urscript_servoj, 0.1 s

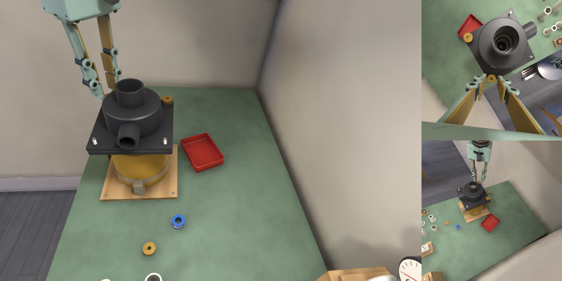R joints 28 43 89 -2 49 101, 779 -407 248, -2 -2 -100, -80 60 0, 35. Torso joints 166. Camera 250 -584 581, 70 -14 -70, -10 -99 9
servoj([0.4852, 0.7431, 1.5472, -0.0416, 0.8617, 1.7611])
rq_move(204)
set_torso([0.166])

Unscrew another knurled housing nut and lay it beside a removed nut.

servoj([0.4835, 0.7488, 1.5450, -0.0473, 0.8626, 2.1419])
